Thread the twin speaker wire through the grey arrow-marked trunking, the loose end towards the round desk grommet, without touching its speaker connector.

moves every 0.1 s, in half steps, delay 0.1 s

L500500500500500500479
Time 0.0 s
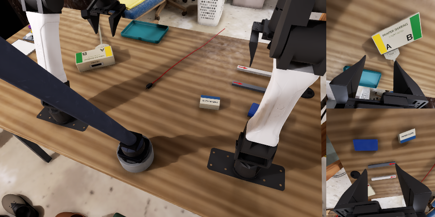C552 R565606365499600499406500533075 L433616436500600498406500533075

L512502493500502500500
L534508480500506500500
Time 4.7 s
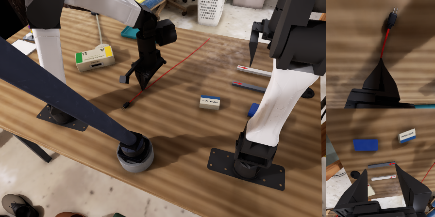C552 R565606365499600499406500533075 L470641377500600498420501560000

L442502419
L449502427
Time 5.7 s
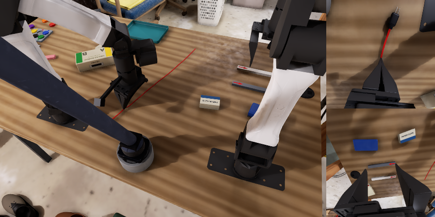C552 R565606365499600499406500533075 L457641360500600499420500559008

hold
hold
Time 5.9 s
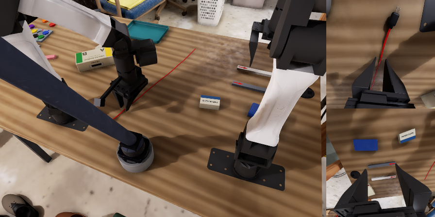C552 R565606365499600499406500533075 L457641360500600499420501559024

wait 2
R490504514500484500479 L499500498500498500521
R480508530500464500500 L499494498
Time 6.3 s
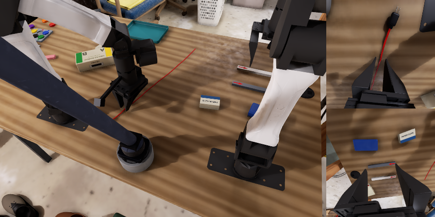C552 R564606365499600499404500530064 L457641360500600499419500559024

R470512546500444500500 L501468498
R464514559501432502500 L501436498
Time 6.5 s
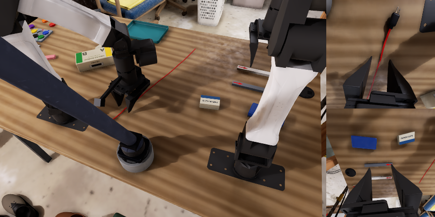C552 R561607369499600498401500512054 L457639360499600498419500559045

R460516568501422502500 L502410501
R457518571500418500500 L500404500
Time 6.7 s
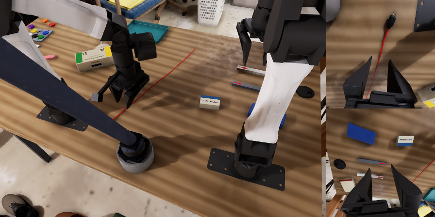C552 R559608374499600499400499494054 L457633360499600498419500559045

R452520572500418500500 L499420498
R450522572500420500500 L499442498
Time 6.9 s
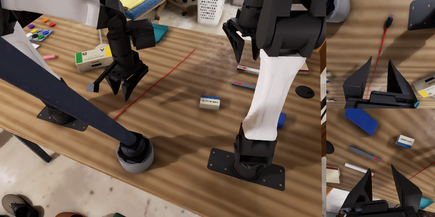C552 R554610381499600498406499466054 L457624361500600499419501559045

R450522572502418501500 L498468499500500500500
R449522569501416502500 L499484498
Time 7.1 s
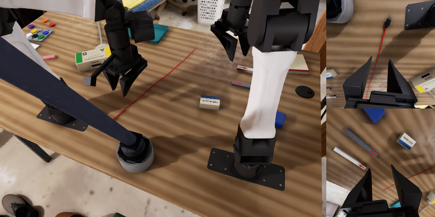C552 R548613390500600499423499436054 L457619361499600498419500559045

R451524570499418502500
R451526570500420500500
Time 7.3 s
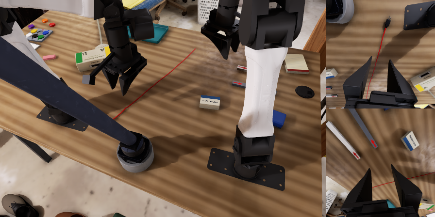C552 R545614395499600499438499421054 L457619360499600498419500559045

R451528570500418500500
R451528570499418502500
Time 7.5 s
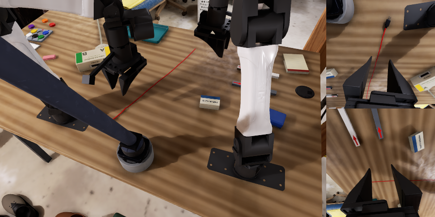C552 R539617403500600499469499405054 L457619360500600498419501559045

R450532572499418502500
R448536573500418500500
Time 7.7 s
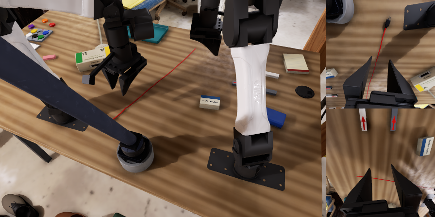C552 R534620411498600498498498400054 L457619360500600498419501559045

R446540575500418500500
R443546578500418500500
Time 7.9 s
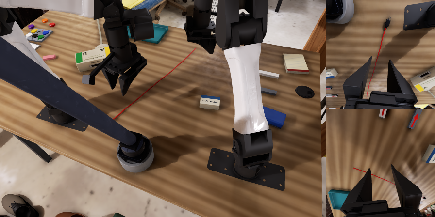C552 R529624418499600500524500403054 L457619360500600498419501559045

R445554577502426501500
R448560571504436501500
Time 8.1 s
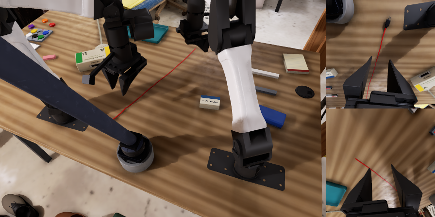C552 R524628426499600501548502412054 L457619360500600498419501559045

R462558552502456501500
R475546533500474500500
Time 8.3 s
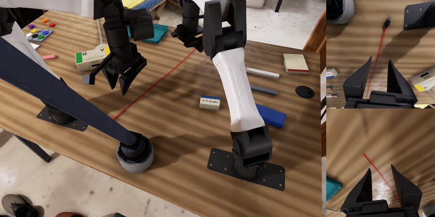C552 R520634432498600503562503422054 L457619360500600498419501559045

R486528515
R493512504
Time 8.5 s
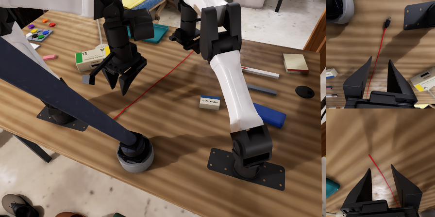C552 R518637434498600503565503424054 L457619360500600498419501559045

R496504499498498499500
hold
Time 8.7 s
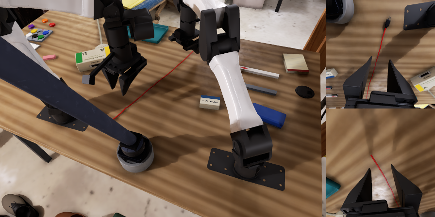C552 R519637435498600503566503425054 L457619360500600498419501559045

R495506497
hold
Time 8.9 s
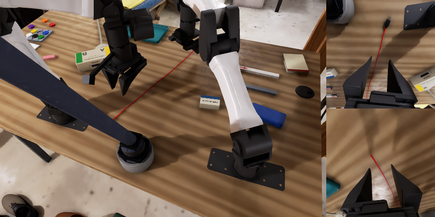C552 R518637435498600503566503425054 L457619360500600498419501559045

R495508497496498499470
R483512494496496499500
R474518489496494499500
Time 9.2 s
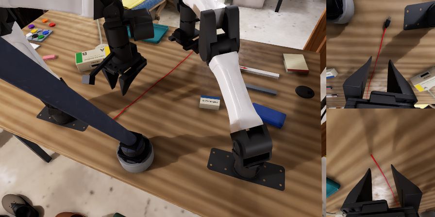C552 R518637435498600503566504425050 L457619360500600498419501559045

R477532486492494498500
R488542489490496497500
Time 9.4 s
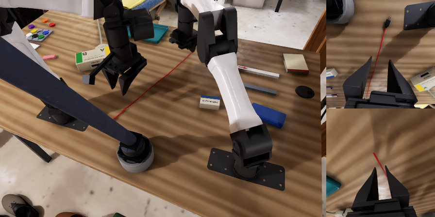C552 R515638435498600504567504426024 L457619360500600498419501559045

R498536493492498498500
R498502499500500500500 L500500500500500500500
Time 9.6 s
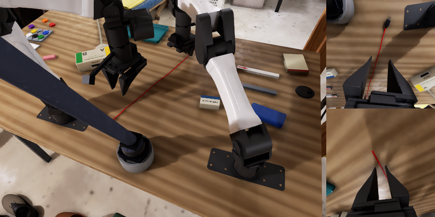C552 R514641434499600501568502427024 L457619360500600498419501559045

hold
hold
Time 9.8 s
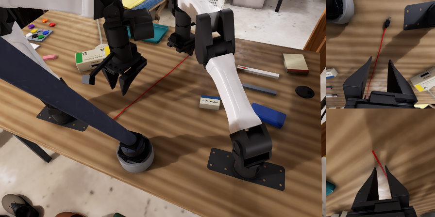C552 R514641434499600501568502427024 L457619361500600499419501559045

hold
hold
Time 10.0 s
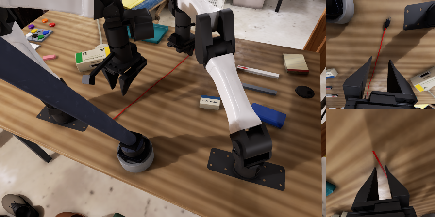C552 R514641435499600502568502427024 L457619360500600499419501559045

R500506494496500499497
R502506492497502497496
R506486485497510497500
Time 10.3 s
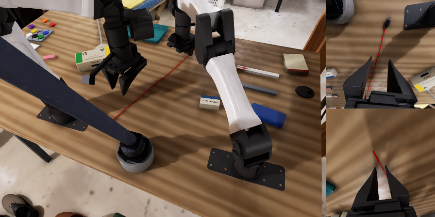C552 R514641434499600501568502427020 L457619360500600498419501559045

R512466470498522499497
R519458451498540499500
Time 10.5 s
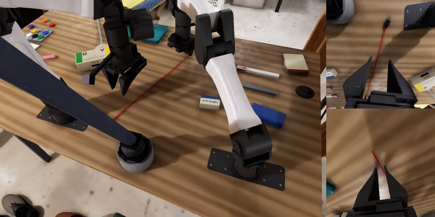C552 R515640433499600501565501424017 L457619360500600498419501559045

R526458430496554499497
R528462425501564498500
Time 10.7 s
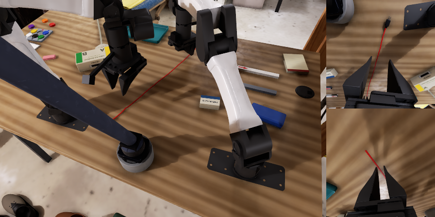C552 R517637427500600498552498415014 L457619360500600498419501559045

R527472418502568499497
R534486416502572499500
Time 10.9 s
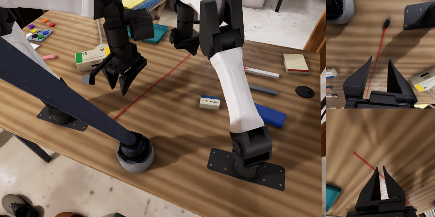C552 R520634419500600498532498405011 L457619360500600499419501559045

R534494416502572499497
R539502415501572498500
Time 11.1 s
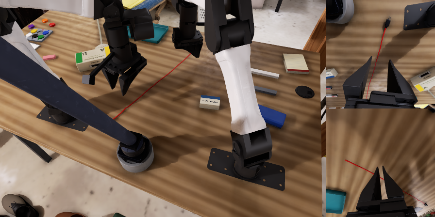C552 R522632413500600499514499401011 L457619360500600498419501559045

R544508418501570498497
R547524431501554498500
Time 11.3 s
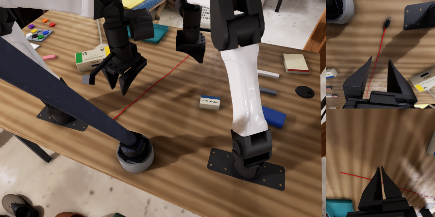C552 R527633403500600498483499401000 L457619360500600498419501559045

R548536448501536496500
R541532467499518496500
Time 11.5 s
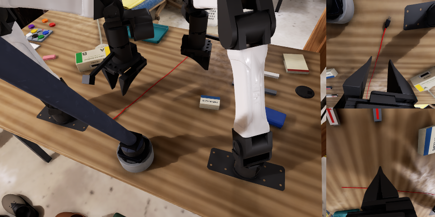C552 R531636397501600498467498406000 L457619360500600498419501559045

R533516484
R520504495
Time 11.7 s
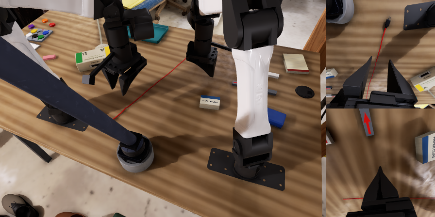C552 R535639394502600497462498407000 L457619360500600498419501559045

hold
R504498499
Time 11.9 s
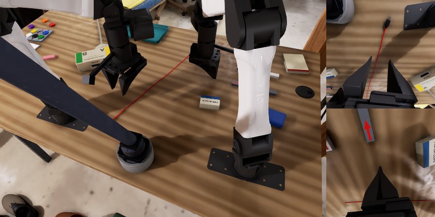C552 R536640393502600497462498407000 L457619360500600498419501559045

hold
R501496502502498501528
R493486521504484501500
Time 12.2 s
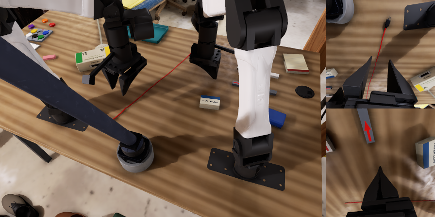C552 R536640393502600497462498407000 L457619360500600498419501559045

R483474541503468503500
R468466566503450503500
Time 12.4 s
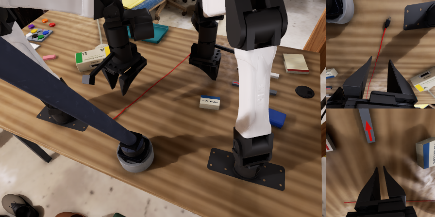C552 R536639394502600497466498406026 L457619360500600498419501559045

R459470578501438502500
R452480581499432502500
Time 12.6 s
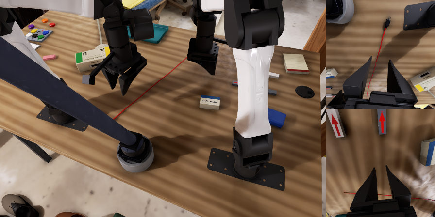C552 R533634402501600500486500401028 L457619360500600498419501559045

R453486579498430501500
R450494580498430501500
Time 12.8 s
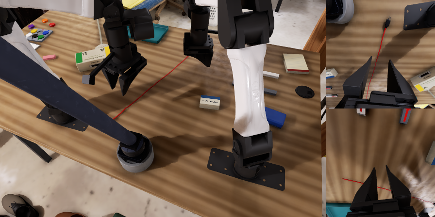C552 R529633409501600500503500400028 L457619360500600498419501559045

R447500583498430501500
R449508584502430501500
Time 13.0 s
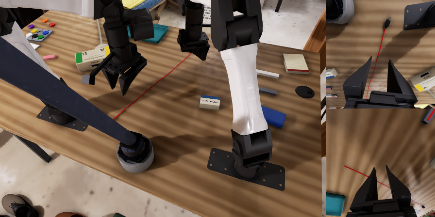C552 R523632419500600500533500406028 L457619360500600498419501559045

R453516577506434502500
R469540550500452500500
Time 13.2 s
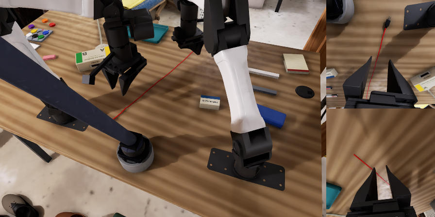C552 R519632428499600503554503416028 L457619360500600498419501559045

R480560528492472498500
R492560506488488497500
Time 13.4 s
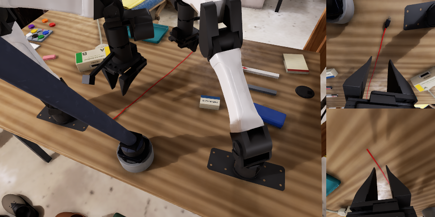C552 R516634432499600504564504423028 L457619360500600498419501559045

R497542497
R498520493
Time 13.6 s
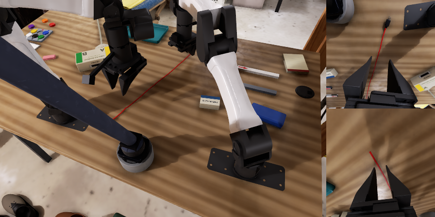C552 R516640434500600501567501426028 L457619360500600498419501559045

hold
R495514495
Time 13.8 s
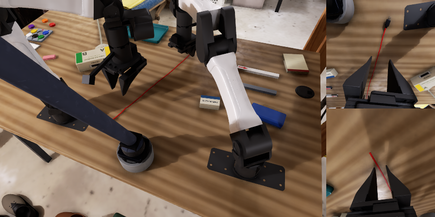C552 R516641433500600501567501426028 L457619360500600498419501559045

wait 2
R497516495496498499497
hold
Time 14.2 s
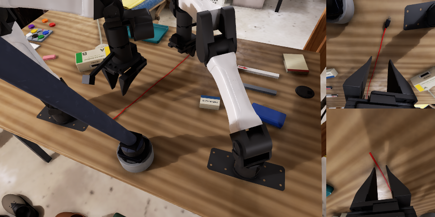C552 R516641433500600501568500426025 L457619360500600498419501559045

R499514496496498501497
hold
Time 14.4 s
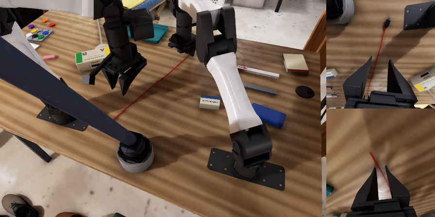C552 R516641433500600500568500426022 L457619360500600498419501559045

R493514496496498499497
hold
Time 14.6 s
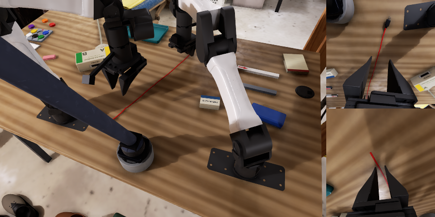C552 R515641433500600501568500427019 L457619360500600498419501559045

R499514496496500501497
hold
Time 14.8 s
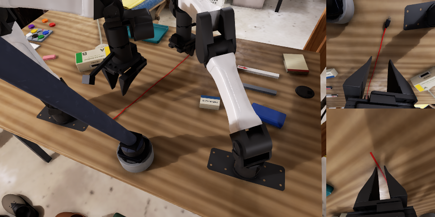C552 R516641434500600500568500426016 L457619360500600499419501559045

R496514493496498499497
hold
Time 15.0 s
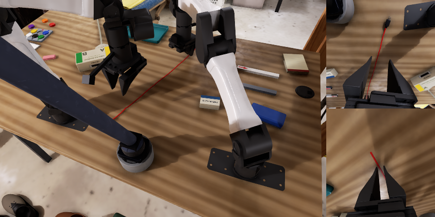C552 R515641434500600501568501427013 L457619360500600498419501559045

R502516494496500499497
hold
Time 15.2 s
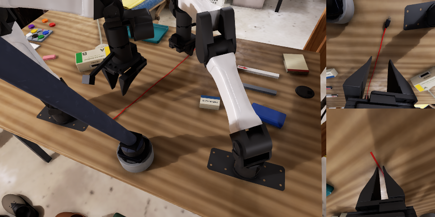C552 R515641434500600501568501427010 L457619360500600499419501559045

R500516492494500500497
hold
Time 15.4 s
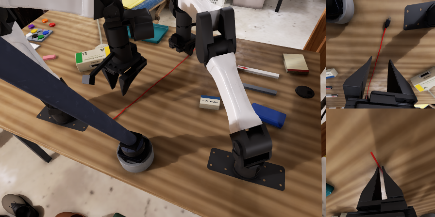C552 R516641434500600501568501426003 L457619360500600498419501559045

R496508491496500499497
R502482484498506499500
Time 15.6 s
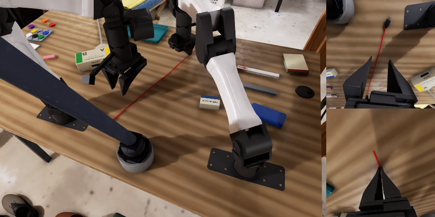C552 R515641434500600501568501427000 L457619360500600498419501559045

R512460476499514502500
R505460481501512502500
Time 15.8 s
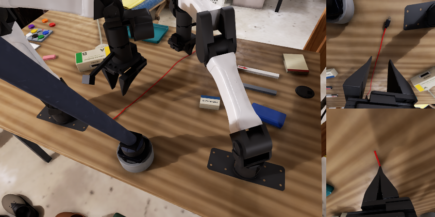C552 R516640432500600500566500425000 L457619360500600498419501559045

R500472492
hold
